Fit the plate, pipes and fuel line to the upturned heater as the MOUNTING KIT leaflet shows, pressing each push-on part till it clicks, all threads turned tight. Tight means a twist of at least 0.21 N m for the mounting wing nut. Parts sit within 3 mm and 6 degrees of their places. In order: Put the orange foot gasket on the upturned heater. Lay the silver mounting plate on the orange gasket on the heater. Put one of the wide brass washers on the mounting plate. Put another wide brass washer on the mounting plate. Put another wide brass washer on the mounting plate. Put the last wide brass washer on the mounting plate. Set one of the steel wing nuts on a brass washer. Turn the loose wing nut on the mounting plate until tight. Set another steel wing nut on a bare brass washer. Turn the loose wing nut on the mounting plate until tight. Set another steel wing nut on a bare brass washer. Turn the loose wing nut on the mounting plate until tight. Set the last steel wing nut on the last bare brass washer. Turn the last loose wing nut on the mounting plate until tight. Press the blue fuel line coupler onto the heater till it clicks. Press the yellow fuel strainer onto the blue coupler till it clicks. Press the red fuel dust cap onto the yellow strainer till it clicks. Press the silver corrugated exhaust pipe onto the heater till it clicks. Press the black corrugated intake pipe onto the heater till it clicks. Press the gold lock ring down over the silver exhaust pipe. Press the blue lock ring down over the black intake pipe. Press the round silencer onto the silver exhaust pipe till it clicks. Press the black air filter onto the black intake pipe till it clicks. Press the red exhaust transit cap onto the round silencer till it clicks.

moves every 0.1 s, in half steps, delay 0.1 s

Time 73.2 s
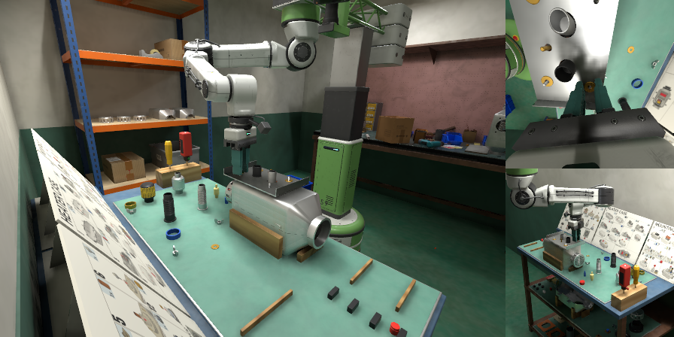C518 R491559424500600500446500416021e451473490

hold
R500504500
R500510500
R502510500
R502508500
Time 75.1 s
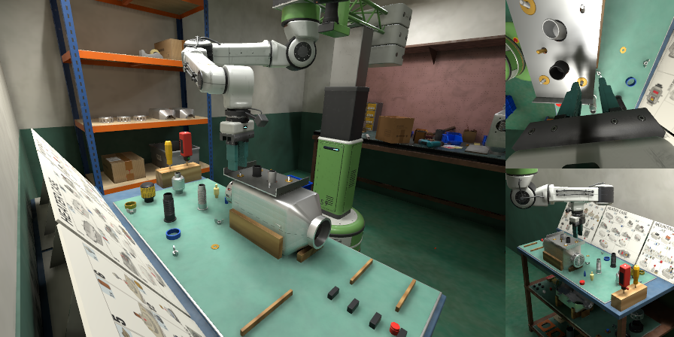C518 R487552415500600500443500418034e452470486

R462558418500518500500
R471600437500518500500
R476618449500516500500
R478622455498516502500
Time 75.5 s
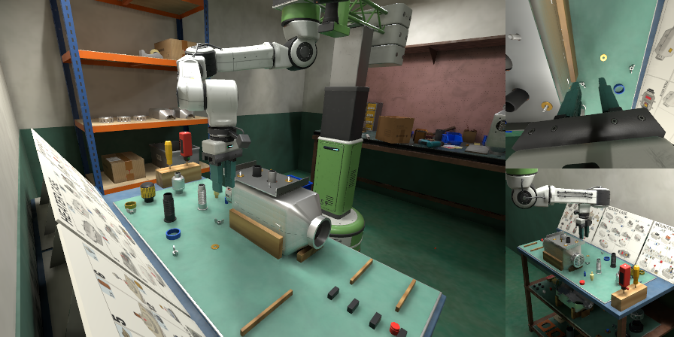C518 R479569400501600501433501426034e457482474

R478622457498516502500
R484610463498512502500
R489590477498508502500
R494558490
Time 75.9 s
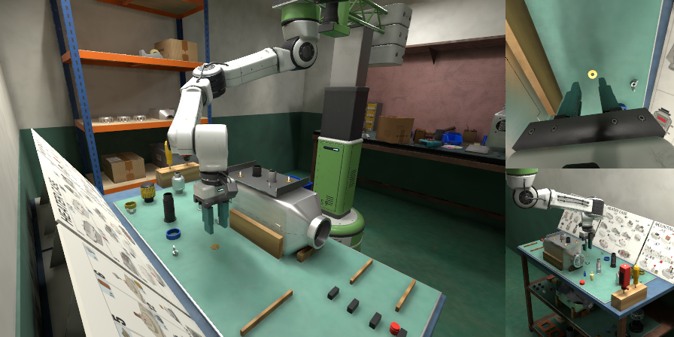C518 R476592392500600500426500433034e465496465

R498528496
R500508498500500500500
R500500500
hold
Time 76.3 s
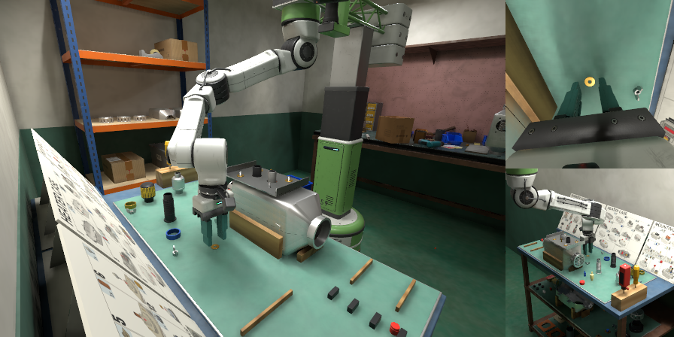C518 R476595392500600500426500433034e466499464

R500504500
R500516500
R500524502
R500524502
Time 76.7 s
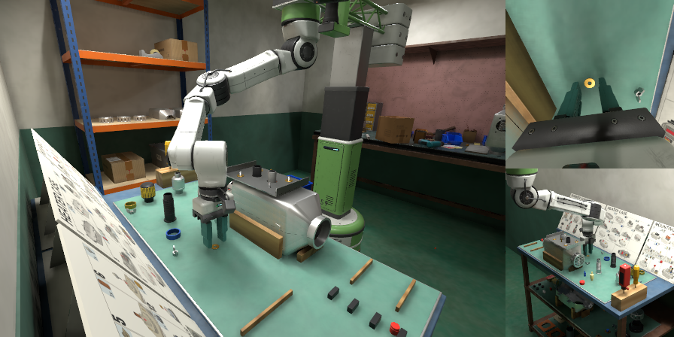C518 R475598392500600500426500433034e467500464

R500518500
R500508500
hold
hold
R500500500500500500493
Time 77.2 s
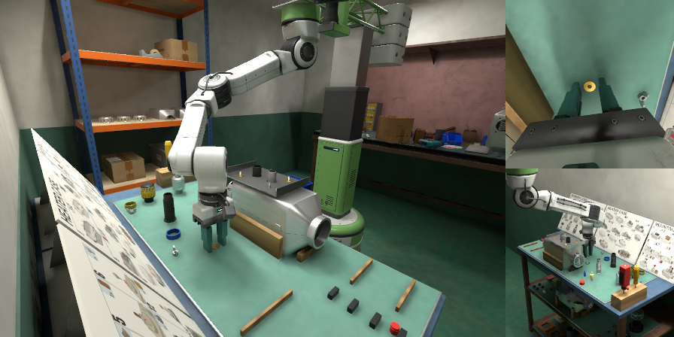C518 R475600392500600500426500433034e468502464

hold
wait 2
R502500500500500500493
R502500500500500500493
R502500500500500500493
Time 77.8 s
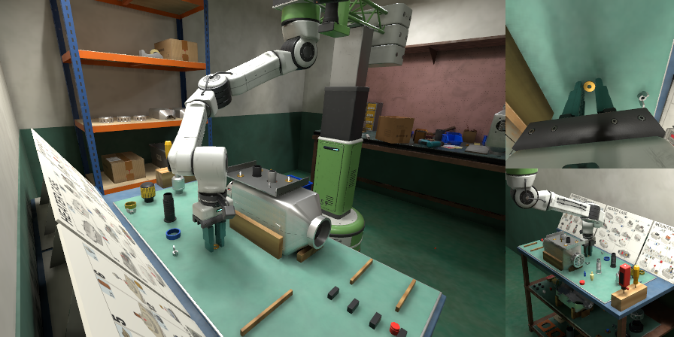C518 R475600392500600500426500433020e468501464

R500502500
R500502500500500500493
hold
R502486502
R506460502
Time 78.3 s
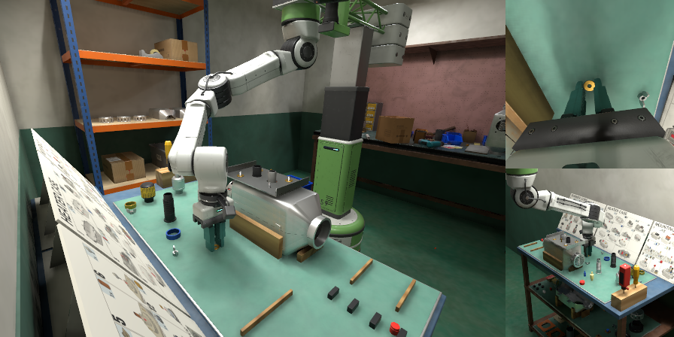C518 R475600392500600500426500433019e468501464

R514430505500504500500
R528410507500510500500
R538400510500514500500
R542396512502514498500e477446511
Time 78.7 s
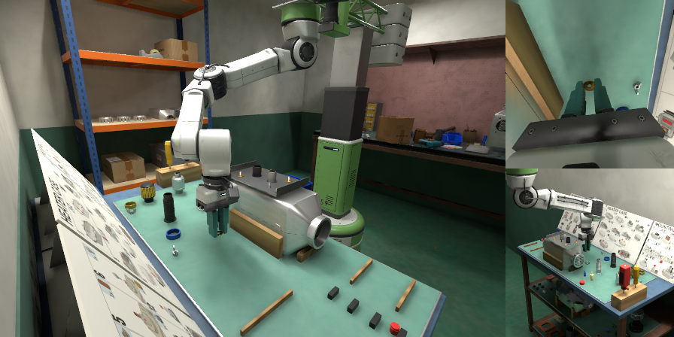C518 R480585393499600499423499436019e462490467

R541396514502512498500
R542396512500512500500
R549400514500514500500
R561410517502516498500
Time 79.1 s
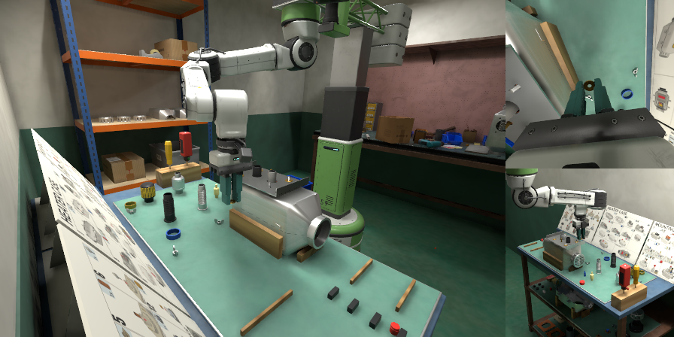C518 R489563395499600499417499444019e458478469

R577434521502516500500
R591466526502512500500
R583496524500508500500
R555518515500506498500
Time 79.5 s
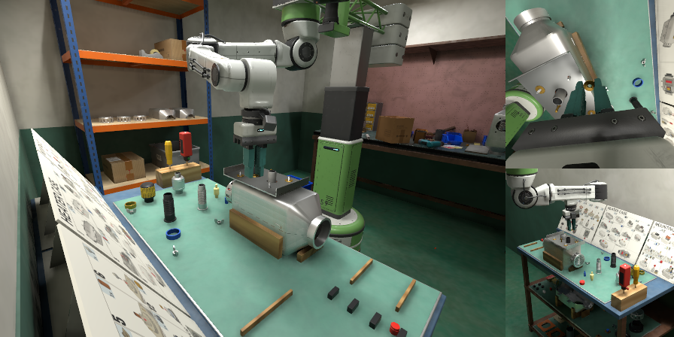C518 R505552400499600500412499453019e459473465

R530524507500504498500
hold
hold
hold
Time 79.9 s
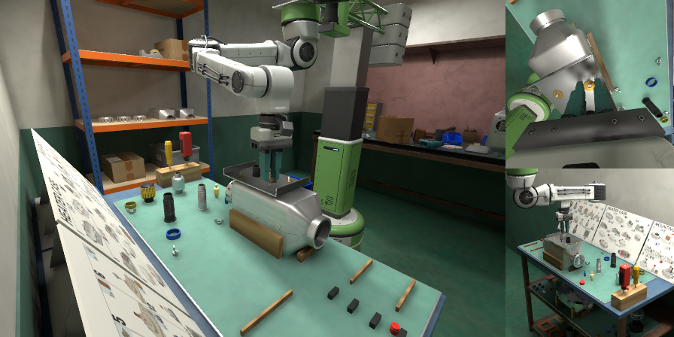C518 R511555402500600500411500455019e460475464

R500504502
R500508504
R500510504
R498510502
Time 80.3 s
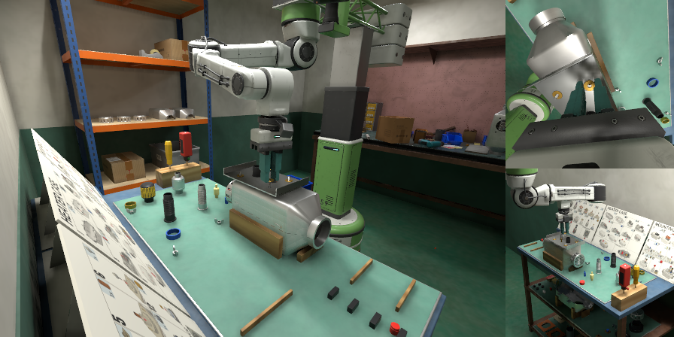C518 R511556402500600500411500455019e460476464

R498512500
R500512500
hold
hold
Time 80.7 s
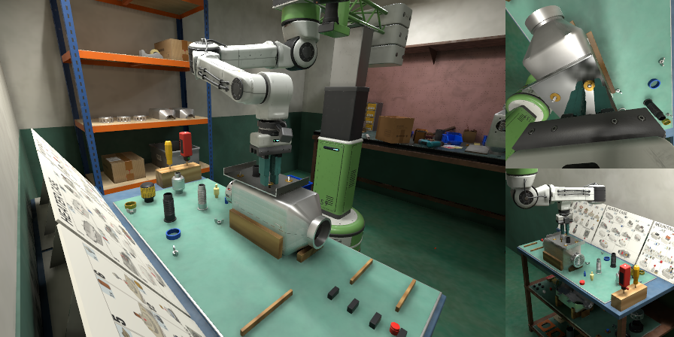C518 R511559402500600500411500455019e460477464

R500500500
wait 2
R500504500
R500510500
R502510500
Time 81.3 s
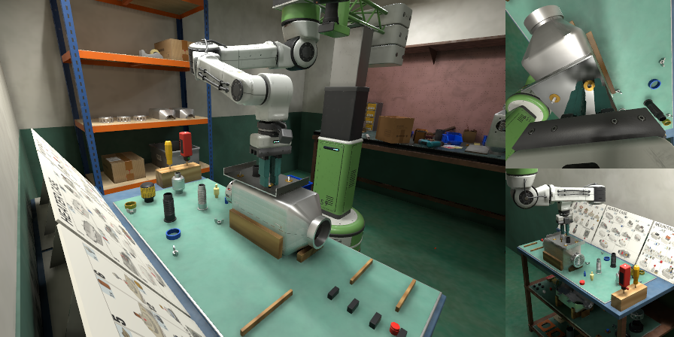C518 R511560402500600500411500455019e461478464

R502508500
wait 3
R500498500500500500514
hold
hold
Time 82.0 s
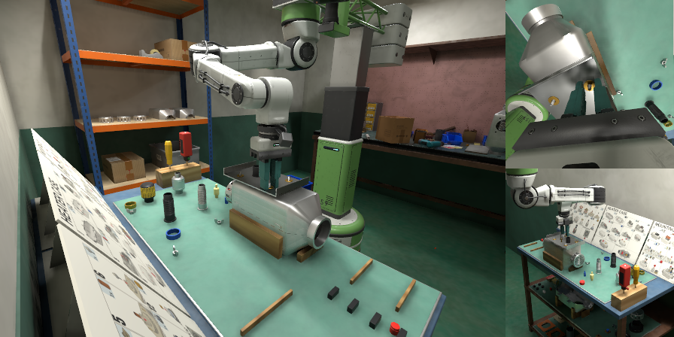C518 R511561402500600500411500455019e461478464

hold
hold
hold
R500484502
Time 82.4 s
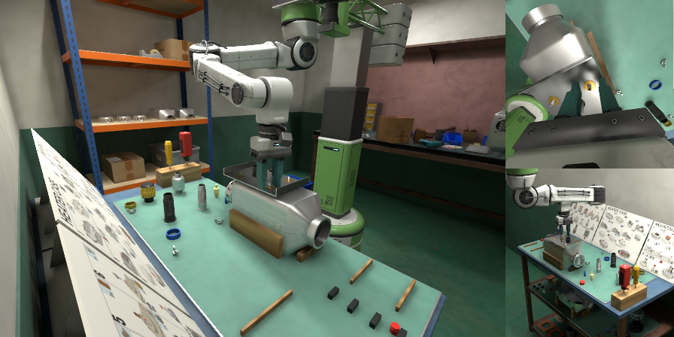C518 R511561402500600500411500455033e461478463

R500454502
R498420502
R496396502
R484402507504512502500
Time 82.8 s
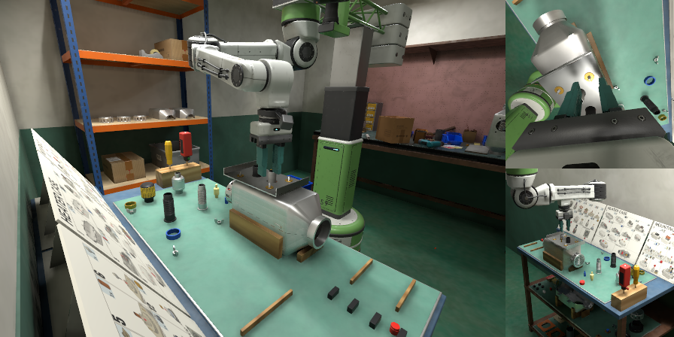C518 R510546402500600499411500455033e459469465

R465430518508534502500e487462519
R453464528514556503500e489482526
R447486532518572503500e489490526
R444496534520582501500e489498528
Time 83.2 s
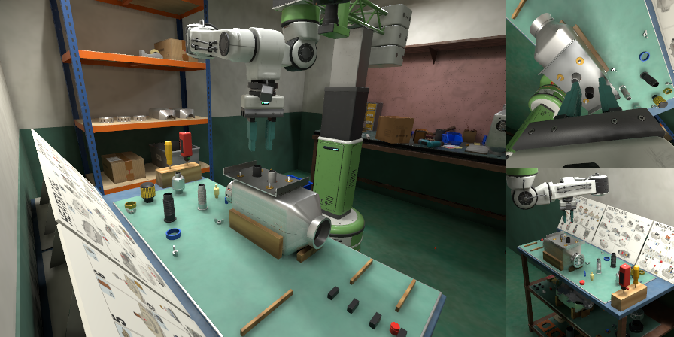C518 R501536407500600509401501490033e457464470

R438498537520586499500e484504539
R436500539520586495500
R436498537520584493500
R440506535519584489500
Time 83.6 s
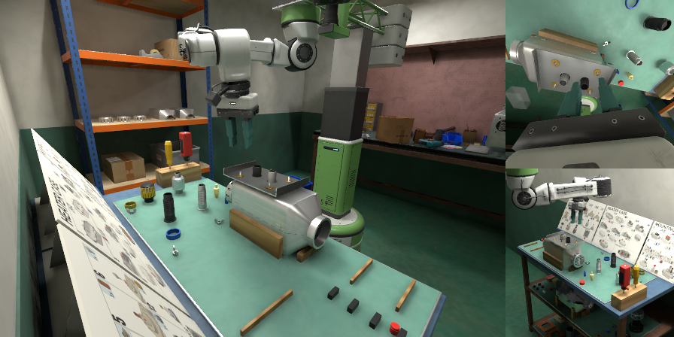C518 R488536415512597520414501551033e453465480

R447514532517586487500
R453532526513576487500
R459556520508556490500
R471584515504534494500
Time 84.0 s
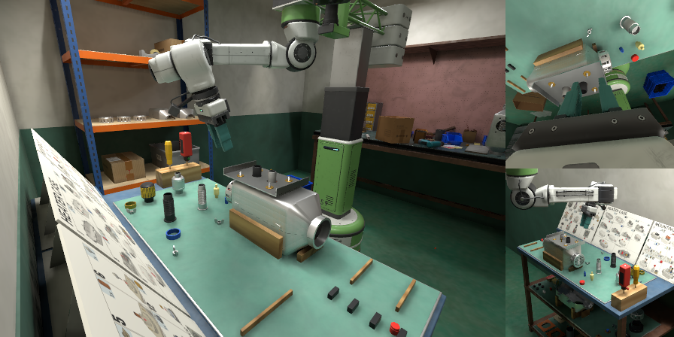C518 R478543421532593517453500588033e450472491

R486604507502516496500
R496618502
R500622500
R500620500498498502500
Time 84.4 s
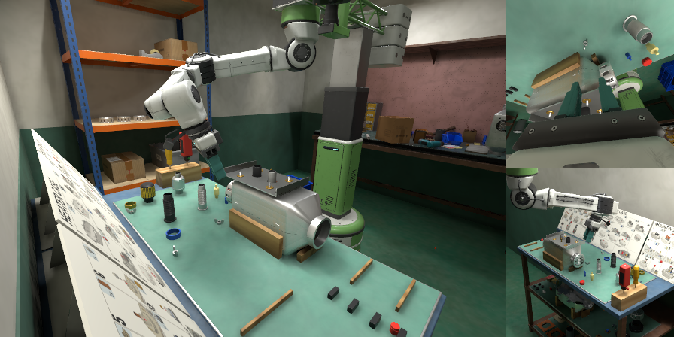C518 R476567422535592516459500591033e453487491

R500618500
R500604500
R502582502
R500552502
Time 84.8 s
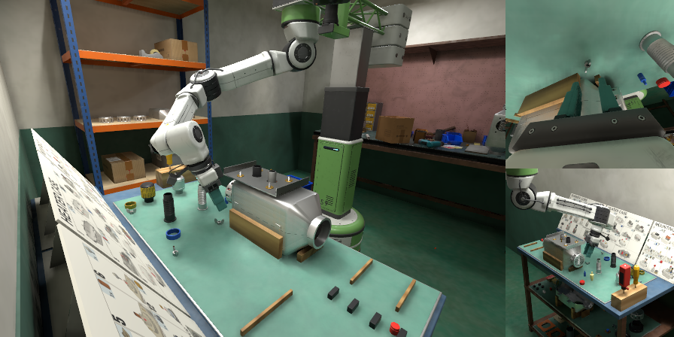C518 R476589422535592516459500591033e457499487

R500522500
hold
R500498500
hold
R500506500500494500494
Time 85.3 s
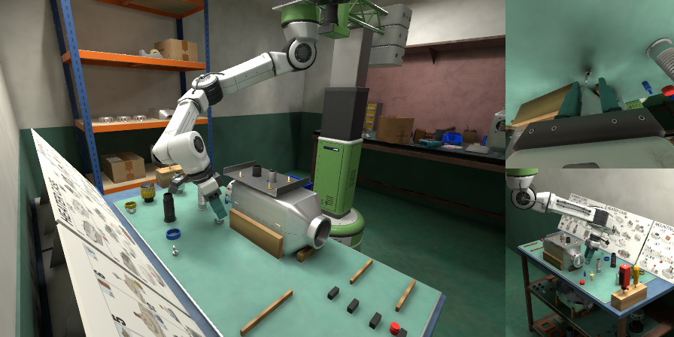C518 R476592422534593516458500591033e458501487

R498520498500482500500
R498532498500478500500
R500532500
R500524500
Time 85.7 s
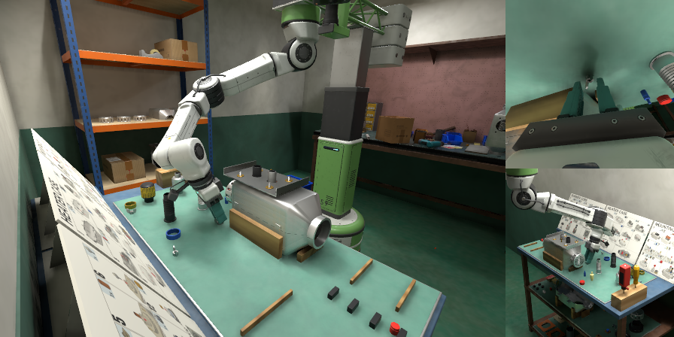C518 R476597422532593519448500586027e460503483

hold
R500502500
hold
hold
R500472502500504500500
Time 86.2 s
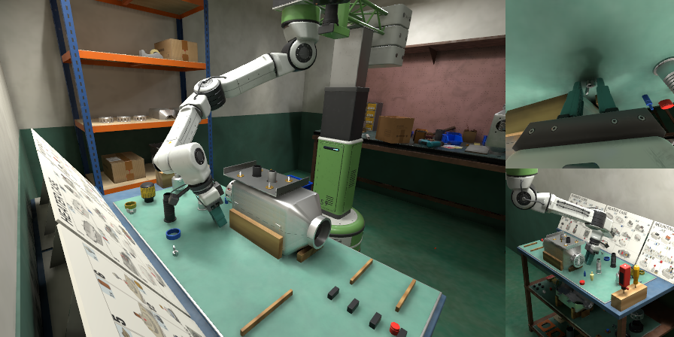C518 R476599422532593519449500586027e461504482

R500448502500512500500
R500458500500520500500
R502486500500524500500
R500498500500518500500
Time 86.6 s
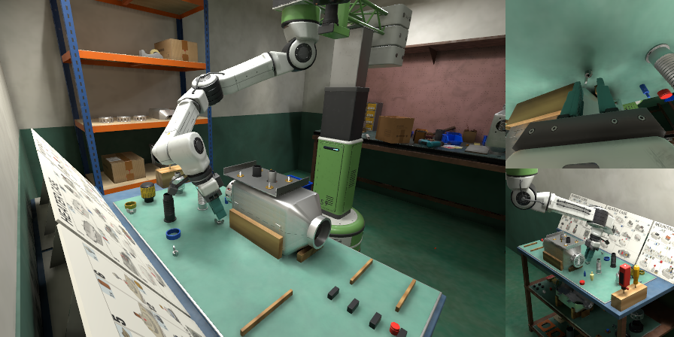C518 R476592422534593516458500591027e458500487

hold
hold
R500500500
R500502500
R500516500500496500500
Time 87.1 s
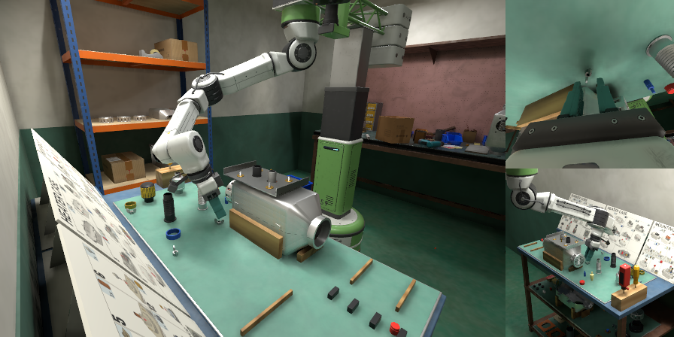C518 R476592422535593514463500593027e458501488

R502530500500494500500
R502534500
R502528500500498500500
R500516502
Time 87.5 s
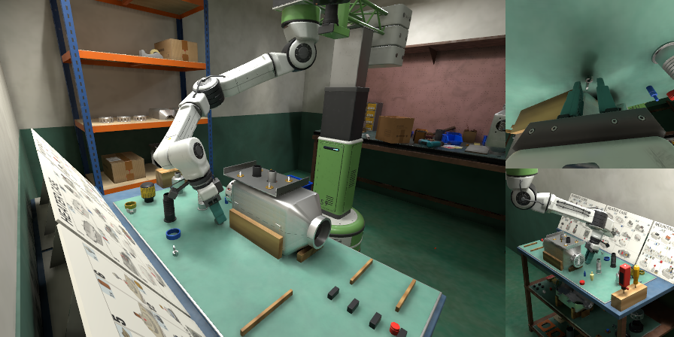C518 R476598422534593515460500592027e460504485

hold
hold
hold
R500500500500500500493
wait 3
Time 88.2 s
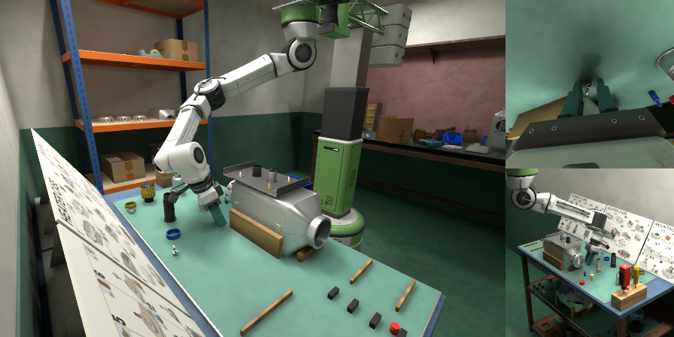C518 R476599422534593515460500592027e460505485

hold
R500498500500500500493
hold
R500500500500500500495
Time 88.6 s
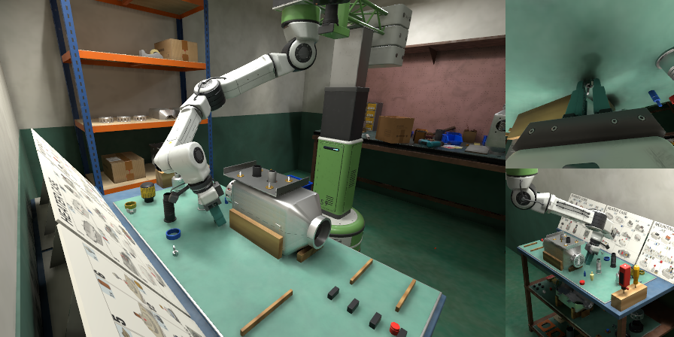C518 R476599422534593515460500592013e460505485

hold
hold
R500494500
R500468500500500500496e496488510
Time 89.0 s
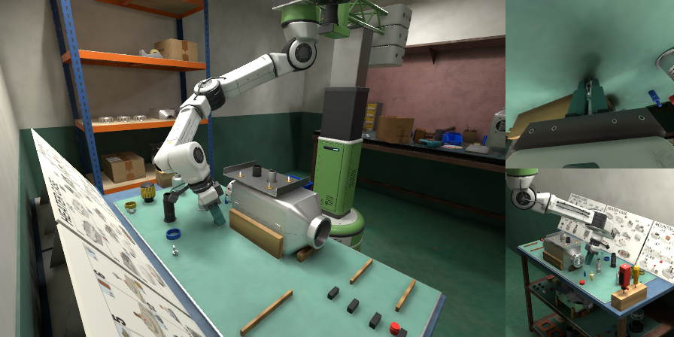C518 R476599422534593515460500592012e460505485

R500436500
R500408500
R500390500
R500378500
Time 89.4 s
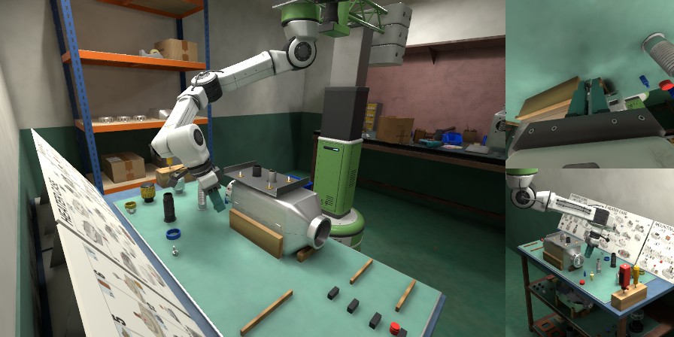C518 R476581422534593515460500592012e455495489

R500376500
R502378500
R506380500502498498500
R520392501502482500500
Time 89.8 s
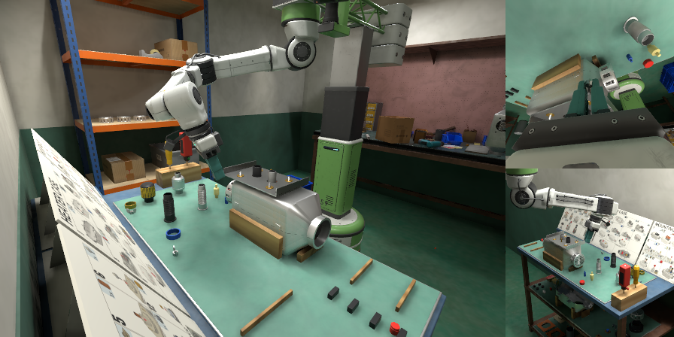C518 R476555422534593515459500591012e451480493

R536408500500462500500
R560436497500436500500
R578462496502418498500
R584484494502410500500
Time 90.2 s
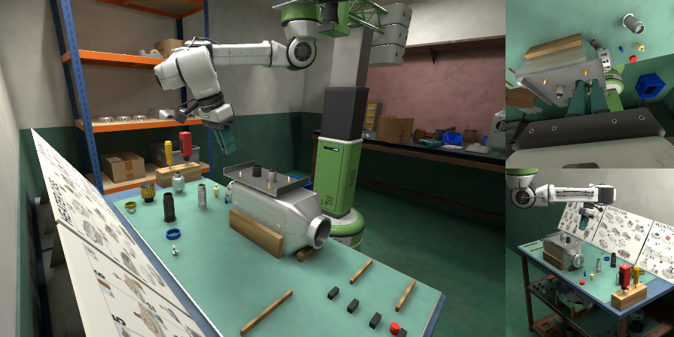C518 R488541421525593528425500566012e452470483

R580496494500408500500
R578506494500408500500
R576512491500410500500
R581522490500410500500e546510414
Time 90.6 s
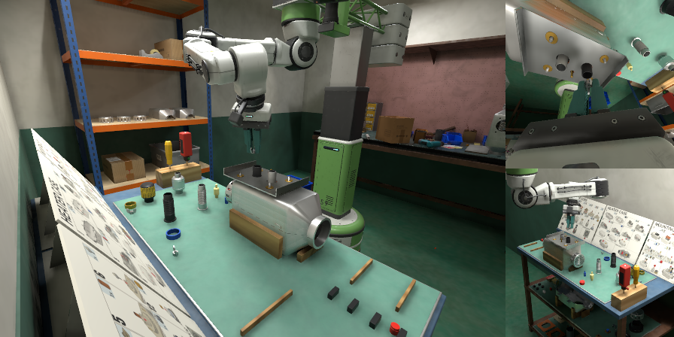C518 R505541420501593537400500505012e459468465

R585530488500410500500
R583534486500410500500
R571534487500418500500
R548538490500444498500
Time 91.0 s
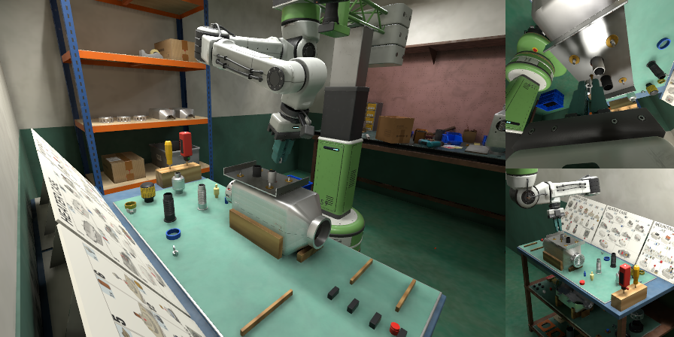C518 R521548417478593531418500443012e471470447

R526538495500472498500
R510524498500490500500
R504508500
R500500500
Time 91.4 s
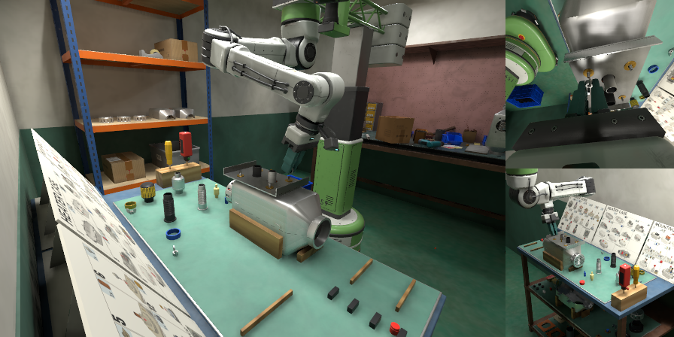C518 R525554416474593528426500433012e475473443

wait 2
R500502500
R500506500
R500510500
R500512500
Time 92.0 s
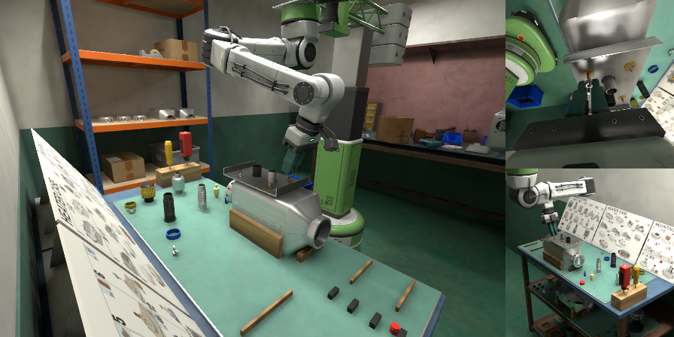C518 R525555416475593528426500433012e475473443

R500512500
R500510500
R500508500
R500508500498500500500
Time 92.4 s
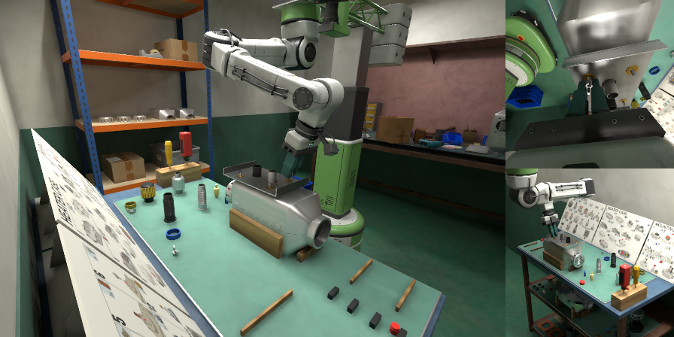C518 R525557416475592528426500433012e475475443

hold
hold
R500502500500500500520
hold
hold
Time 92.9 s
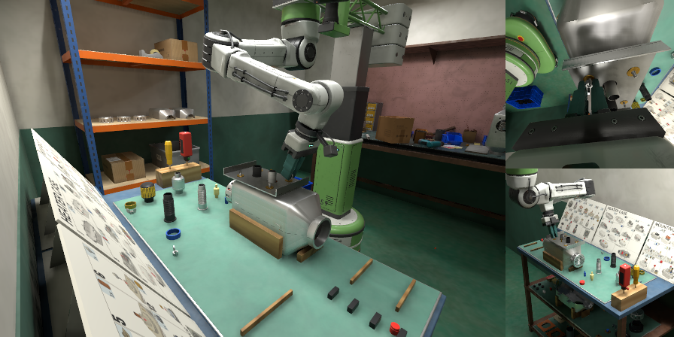C518 R525558416475593528426500433012e475475443

hold
hold
R500498500
R500498500496500498500
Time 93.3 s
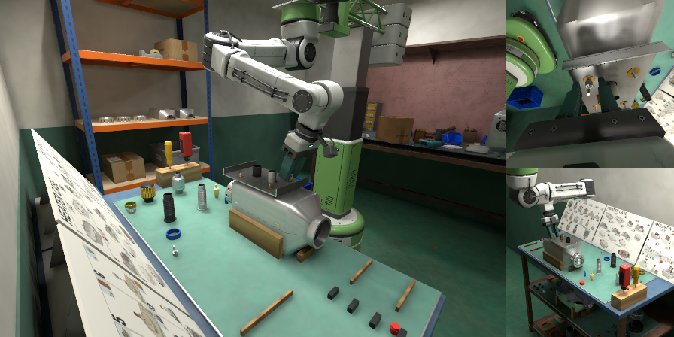C518 R525558416475593528426500433032e475475443

R500496500485500485500
R500494502471500473500
R500494502463500466500
R500494504463500466500
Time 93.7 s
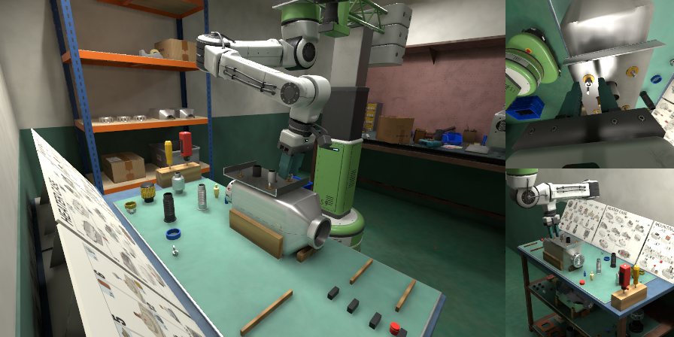C518 R525557416490599510426500433032e465475455

R491496518477500479500
R486496533490500492500
R510498542
R538500542
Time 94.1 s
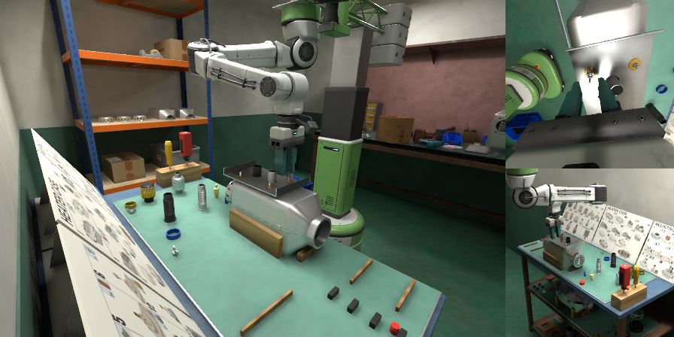C518 R524557422500600499426500433032e458476468

R548500512
R545500480
R542500460
R538500454
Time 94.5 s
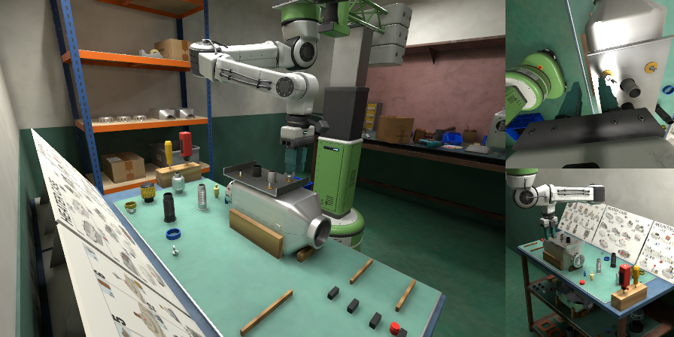C518 R533557420500600500426500433032e463478459

R502500450e515510479
R466500456
R452500488
R455498522
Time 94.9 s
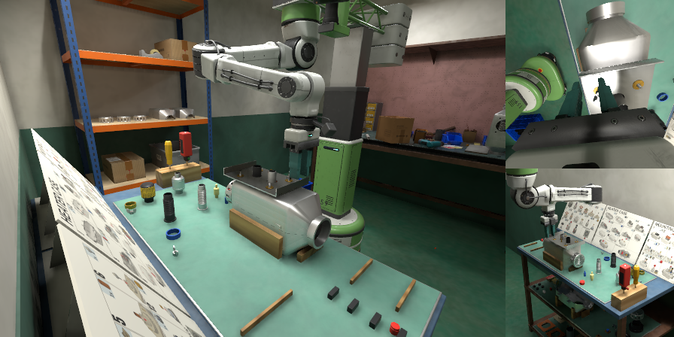C518 R530557413500600500426500433032e464479458

R458498542
R462500546
R498500548
R534500544
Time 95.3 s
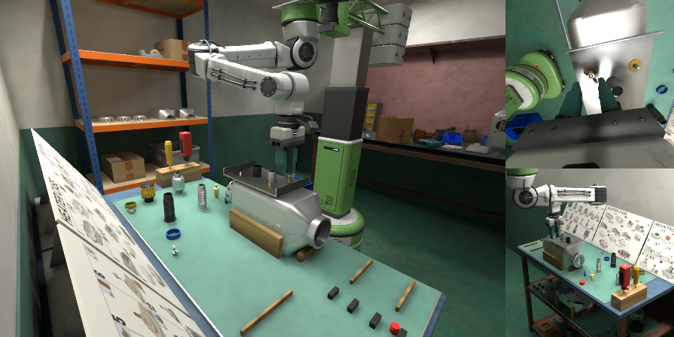C518 R524557422500600500426500433032e458477468

R549500514
R547500480
R544500458
R540498454
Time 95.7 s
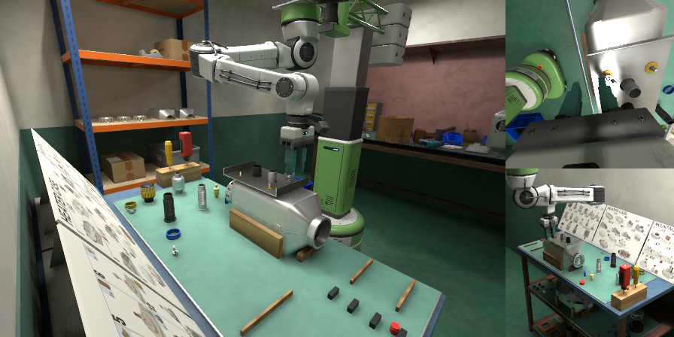C518 R533557420500600500426500433032e463479459

R504498452
R466500458
R450500488
R453500520
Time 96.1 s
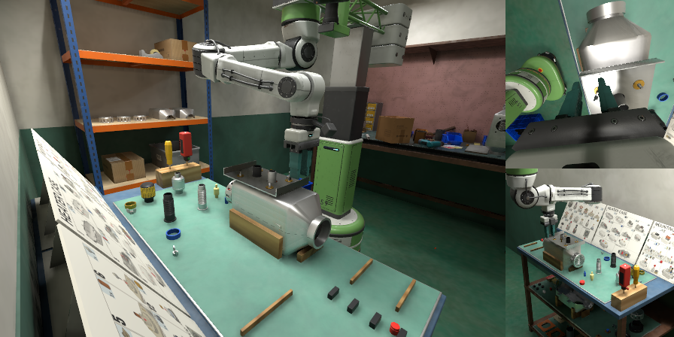C518 R530557413500600500426500433031e464479458

R456500542
R462500546
R500500548
R536500544
